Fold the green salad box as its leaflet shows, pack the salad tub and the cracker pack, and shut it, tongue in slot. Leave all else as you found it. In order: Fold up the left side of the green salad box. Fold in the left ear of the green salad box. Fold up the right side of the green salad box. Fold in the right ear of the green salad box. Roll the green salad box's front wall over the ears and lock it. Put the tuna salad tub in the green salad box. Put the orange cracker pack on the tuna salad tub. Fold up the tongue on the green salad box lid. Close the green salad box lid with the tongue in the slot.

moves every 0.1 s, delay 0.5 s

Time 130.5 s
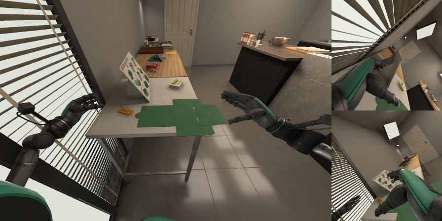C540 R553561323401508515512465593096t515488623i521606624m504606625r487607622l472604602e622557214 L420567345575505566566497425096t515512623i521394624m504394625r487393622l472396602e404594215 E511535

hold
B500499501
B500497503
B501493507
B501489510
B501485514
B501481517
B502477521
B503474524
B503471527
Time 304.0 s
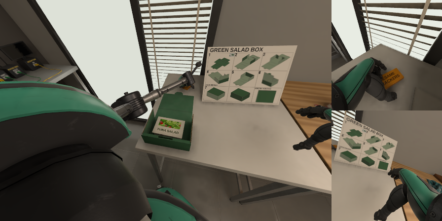C546 R600579296493594534552474581096t515482619i521612621m504613622r488613619l472610598e589585187 L532612416546580539564500423048t515496624i515410626m506456574r490459566l478461560e461570322 E541542

Lt500496500i500504500
Lt500496500i500505500
Lt500497500i500505500
Lt500497500i500505500
Lt500496500i500505500
Lt500496500i500505500
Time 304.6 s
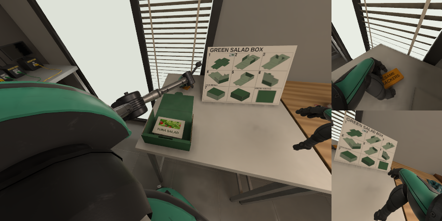C546 R600579296493594534552474581096t515482619i521612621m504613622r488613619l472610598e589585187 L532612416546580539564500423036t515489624i515418626m506456574r490459566l478461560e461570322 E541542

Lt500496500i500502500
Li500505499
Lt500492499i500510498m500500497r500500498l501500498
Lt501488498i501514497r500500497
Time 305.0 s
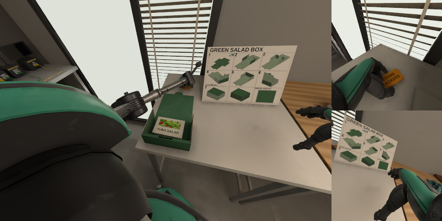C546 R600579296493594534552474581096t515482619i521612621m504613622r488613619l472610598e589585187 L532612416546580539564500423029t515484625i515424626m506456574r490459566l478461560e461570322 E541542

Lt501487498m500500497l501500497
Lt501486498i502514498m501500497r500500497
Lm501500497r500500497l501500498
Lm500500497l501500498
Lm500500497r500500497l500500498
hold
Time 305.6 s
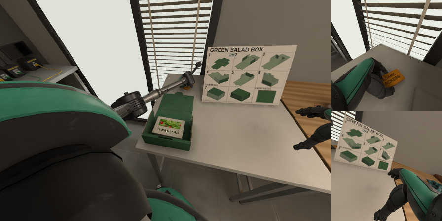C546 R600579296493594534552474581096t515482619i521612621m504613622r488613619l472610598e589585187 L532612416546580539564500423027t515483624i515427625m506456571r490459563l479461557e461570322 E541542

L500496500m500500497r500499497l500500498
L500490500
L497483498m500500497l500499498
L494477494
L490472492m500499498r499499499
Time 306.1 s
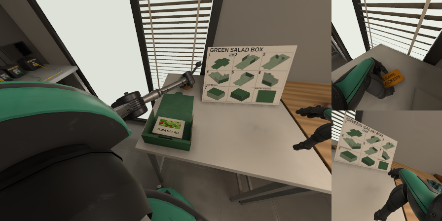C546 R600579296493594534552474581096t515482619i521612621m504613622r488613619l472610598e589585187 L532612416546580539564500423026t515483624i516427626m506456567r490460560l479460554e461570322 E541542

L488470490
L489475492r500499499l500499499
L494487495
hold
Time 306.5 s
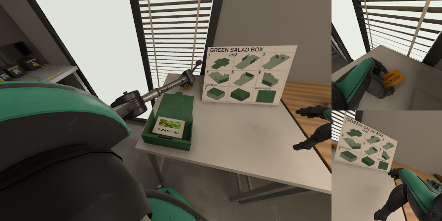C546 R600579296493594534552474581096t515482619i521612621m504613622r488613619l472610598e589585187 L531608416546580539564500423026t515483624i516427626m506456564r490459557l479460552e458569323 E541542

hold
hold
R494500502501497499500 L495495486500508500500
R488501503501494498500 L489491471500515500500e455495496
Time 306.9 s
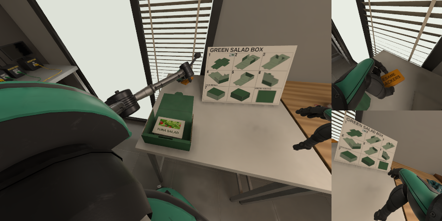C546 R600579296493594534552474581096t515482619i521612621m504613622r488613619l472610598e589585187 L527598412546580539564500424027t515483624i516427626m506455562r490458556l478459552e453568323 E541542

R484501504501493497500 L484488463500520500500
R484500504501493497500 L484488462500520500500
R485501505501493497500 L485489462500521501500
R486501505502493498500 L487489462500521501500
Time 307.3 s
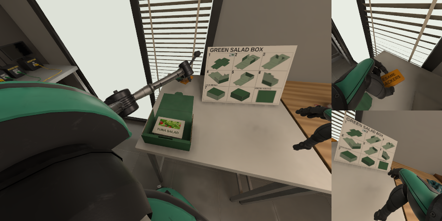C546 R600579296493594534552474581096t515482619i521612621m504613622r488613619l472610598e589585187 L527597412546580539564500423027t515483624i516427626m506455562r490458556l478459551e452568323 E541542

R486501505502493498500 L487489462499521501500
R485501504501493498500 L486489462499521500500
R485501504501493497500 L486492462500521500500
R485501505502493497500 L486496462500521500500
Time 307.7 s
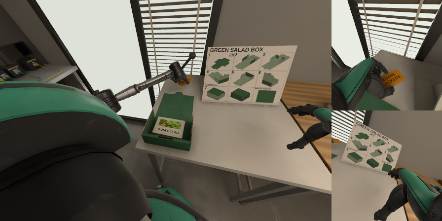C546 R594579298494593535543471586096t515482619i521612621m504613622r488613619l472610598e588586187 L521593397554580526542501409027t515483624i516427626m506455562r490458556l478459551e428563320 E541542

R485502505502493498500 L487498461499520501500
R486501505501493498500 L487498462499520501500
R486501504501493497500 L487499462499521500500
R486501505501493497500 L486499462499521500500e494446484
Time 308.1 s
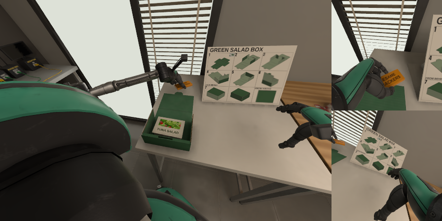C546 R588580299493593536533468589096t515482619i521612621m504613622r488613619l472610598e588586187 L516589381559580509514501401027t515483624i516427626m506455562r490458556l478459551e411547316 E541542

R485501505502493498500 L486499462500520500500e499453485
R485501505502493498500 L487498463500520500500e505451486
R486502504501493497500 L487499462500521501500
R486502504501493497500 L488499462500521501500
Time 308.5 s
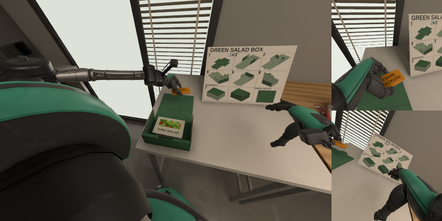C546 R582580302493593537523465591096t515482619i521612621m504613622r488613619l472610598e587587188 L511589365558581493487501401027t515483624i516427626m506455562r490458556l478459551e404522311 E541542

R486501505501493497500 L488499461500521500500
R486501505501493498500 L488500461499521500500
R486501505502493498500 L487506463499520501500
R485501504502493498500 L489513466499518501500
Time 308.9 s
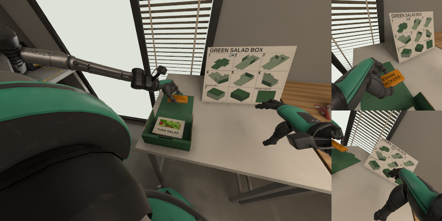C546 R576581304493592539513462592096t515482619i521612621m504613622r488613619l472610598e587587189 L505589349554581477460501408027t515483624i516427626m506455562r490458556l478459551e406504305 E541542

R485501504501493497500 L491520473500514500500
R485500505501493497500 L493524481500510500500
R485501506502493498500 L496523490499506500500
R485501505502493498500 L498519497
